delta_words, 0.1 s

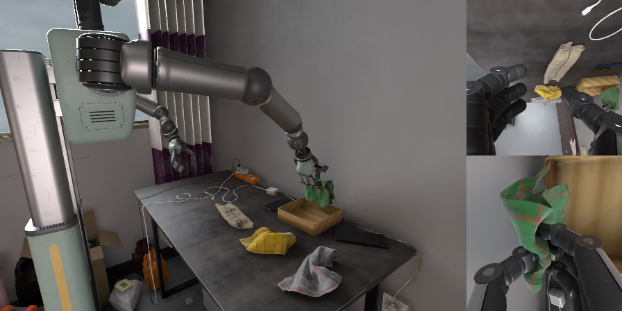R 326 376 1007, 40 86 31, -68 51 -53, 1, tips 0 -11 145, 23 -2 145, 0 7 149, -23 -2 145. L -239 331 1198, 43 78 -46, 83 -14 54, 40, tips 0 30 145, 23 -28 147, 0 -28 147, -23 -28 147. Base. Camera 1255, -1 23 97, 100 4 0

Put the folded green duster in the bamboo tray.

R right 1 down 8 away 2 tipaway 0 close 1t500509496i500500500m500491496r500499500 L right 0 open 1t500500500i500500500m500500500r500500500 B500500500
